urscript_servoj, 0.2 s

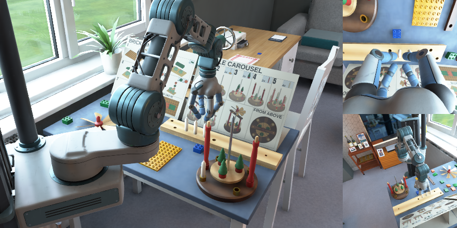R joints 12 -48 32 98 0 51 -45, 553 203 130, -1 -1 -100, 16 99 -1, 26, tips 0 -22 158, 22 0 157, 0 22 157, -22 0 157. Torso joints 581. Base. Camera 13 -764 757, 33 80 -50, 92 -38 0
servoj([0.2175, -0.8418, 0.5530, 1.7105, -0.0014, 0.8949, -0.7864])
rq_move(214)
set_thumb([0.000, -0.022, 0.158])
set_index([0.022, 0.000, 0.157])
set_middle([0.000, 0.022, 0.157])
set_ring([-0.022, 0.000, 0.157])
set_torso([0.581])
set_base([0.000, 0.000, 0.0000])

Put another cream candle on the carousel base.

servoj([0.2083, -0.8290, 0.5964, 1.6885, 0.0029, 0.8605, -0.7938])
set_base([0.000, 0.000, 0.0001])
